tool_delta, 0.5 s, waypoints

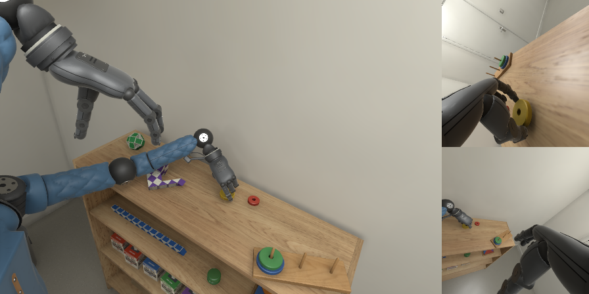R -151 240 394, 2 100 1, 98 -3 19, 96, tips 17 -13 122, 29 106 123, 6 107 125, -18 107 121. L 84 698 757, 39 91 10, -42 8 91, 32, tips 16 -13 123, 26 -78 125, 6 -44 70, -13 -40 62. Camera 724, 4 55 83, 100 -8 0

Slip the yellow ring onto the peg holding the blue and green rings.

R500500500500499500500 L491399469490498478485t502487498i499514498m500500495r500499495
